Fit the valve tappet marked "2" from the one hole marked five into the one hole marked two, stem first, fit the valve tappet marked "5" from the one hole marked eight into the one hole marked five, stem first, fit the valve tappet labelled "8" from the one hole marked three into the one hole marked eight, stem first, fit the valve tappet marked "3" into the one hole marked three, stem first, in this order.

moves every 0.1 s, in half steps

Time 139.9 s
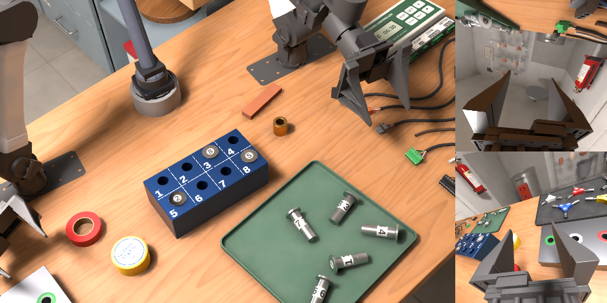C552 R412699358579524443440510421075 L558700423543515411590489542075

L500500500500500500470
L490500501508500501500
L475500506520502504500
L451490503530506503500
L428472497534512501500
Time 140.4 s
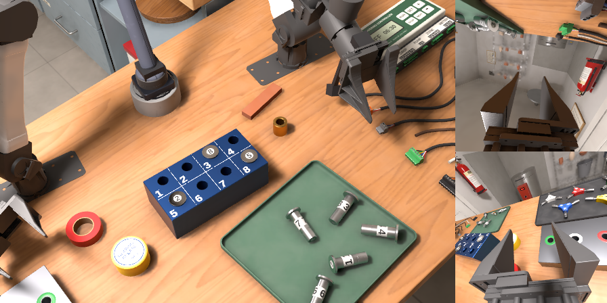C552 R412699358579524443440510421075 L554698422540519410592488538045

L405470484538520502500
L390488475542524506500
L378506470546528507500
L371516463544530506500
L365516462542532506500
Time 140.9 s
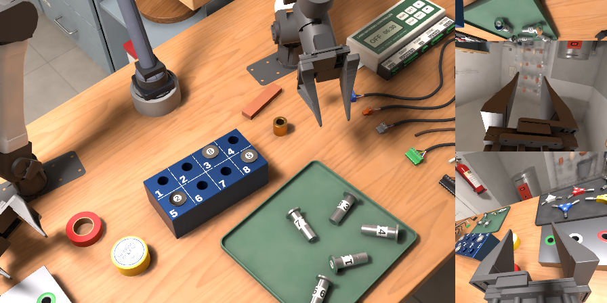C552 R412699358579524443440510421075 L532692414520535408598485516045

L363514462538534504500
L363512464536536506500
L364516470536538506500
L362520474536540506500
L358524478538540506500
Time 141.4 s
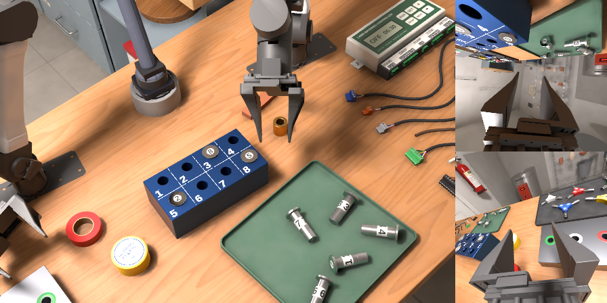C552 R412699358579524443440510421075 L503695404494555417598488484045

L353526479540542506500
L349526479542544504500
L354524477542544504500
L358522476540546502500
L376520477534540501500
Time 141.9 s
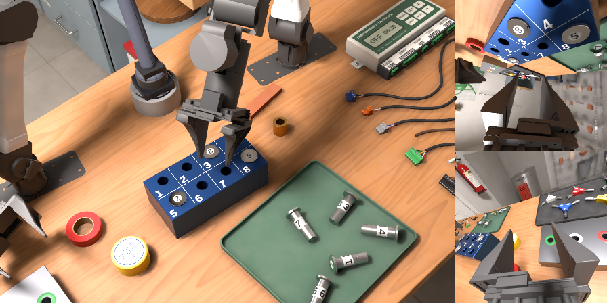C552 R412699358579524443440510421075 L476698397472570434590495458045

L399518484528534499500
L427518489520526498500
L450516495
L468512497510512497500
L478508496
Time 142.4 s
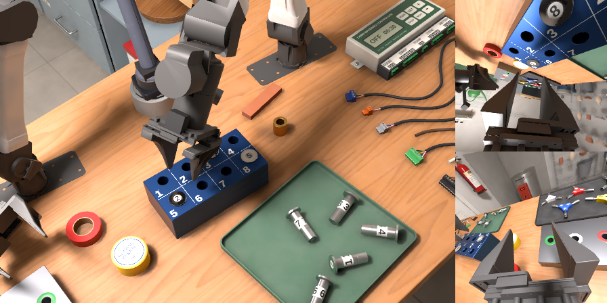C552 R412699358579524443440510421075 L465700393465575444585500447045

L488504495504504498500
L496498496500502500500
L500498498500500500500
L502498498
L500498498
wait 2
L492516481490504495500
L487534467483508490500
L482550458479510488500
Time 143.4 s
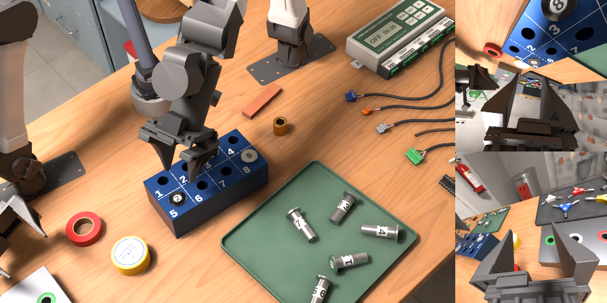C552 R412699358579524443440510421075 L464699391465574443584498446045

L482568460481510488500
L486572477491508489500
L495562489497504492500
L499544494501502494500
L500532496504500496500
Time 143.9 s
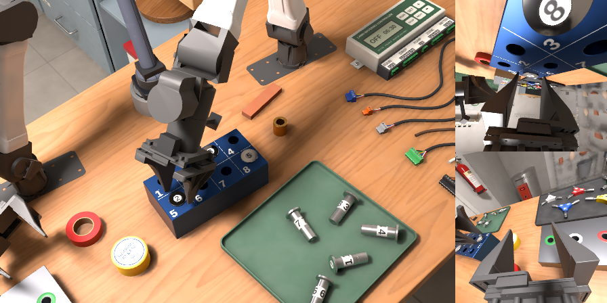C552 R412699358579524443440510421075 L462709388467573441582491444045

L500526498
L500526500504500496460
L500526500504500496460
L500526500504500496460
L502526500504500496490
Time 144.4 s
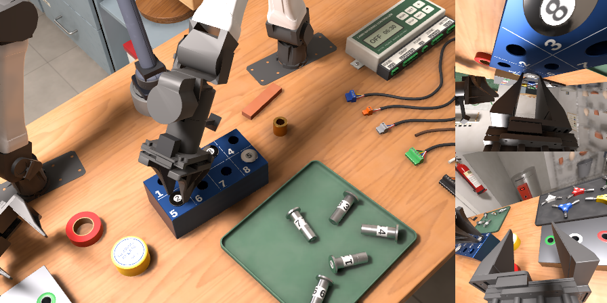C552 R412699358579524443440510421075 L462709388467573441582492444029

L502500502502500496490
L501452506500502496490
L503404508496502498500
L503358510494502499500
L501348526488506503500
L499368552483512510500
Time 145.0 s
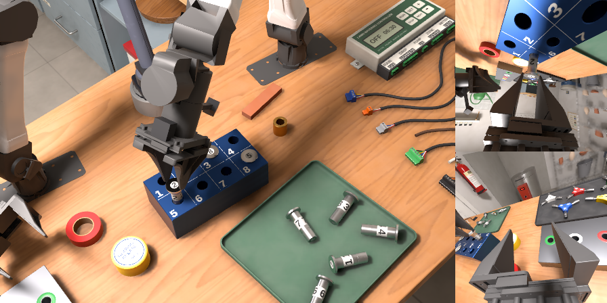C552 R412699358579524443440510421075 L462696388466572440582491443029

L501408574481514512500
L505458587487516511500
L508498581493514505500
L506510559
L501502534494508503500
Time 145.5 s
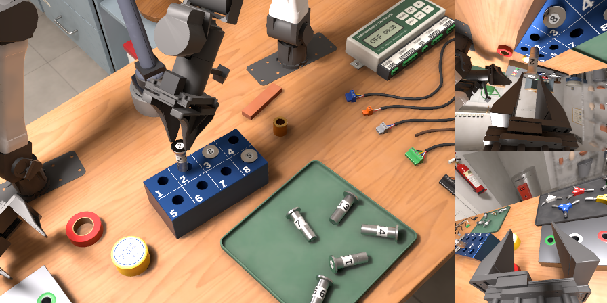C552 R412699358579524443440510421075 L464691402461570440579491439029

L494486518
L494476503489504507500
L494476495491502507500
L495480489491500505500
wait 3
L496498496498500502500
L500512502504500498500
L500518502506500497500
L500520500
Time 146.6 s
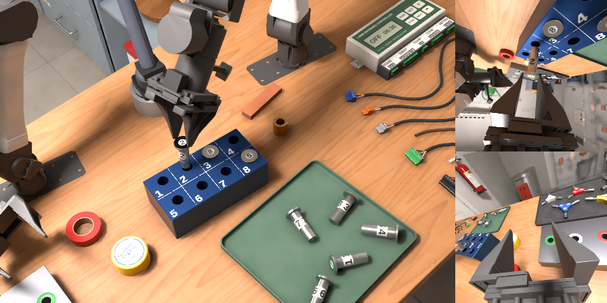C552 R412699358579524443440510421075 L465693405461571441578491438029

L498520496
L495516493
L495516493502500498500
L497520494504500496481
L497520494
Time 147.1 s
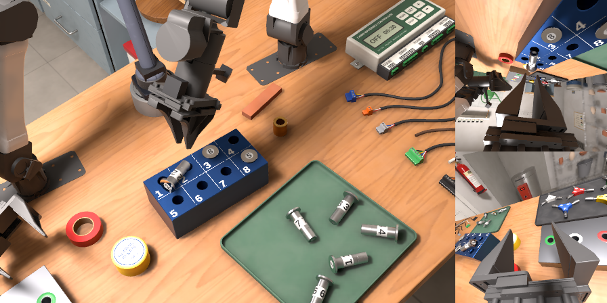C552 R412699358579524443440510421075 L466696405463573443578492438019

hold
hold
hold
L491508485507492495540
L483514470513484489540
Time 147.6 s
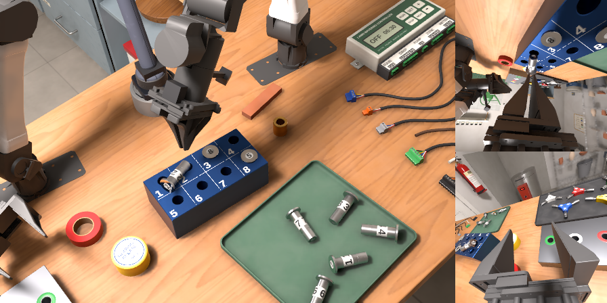C552 R412699358579524443440510421075 L465698405464575445578492438017

L471514453515480487540
L461510446515478489523
L466510456
L475508467
L484508478
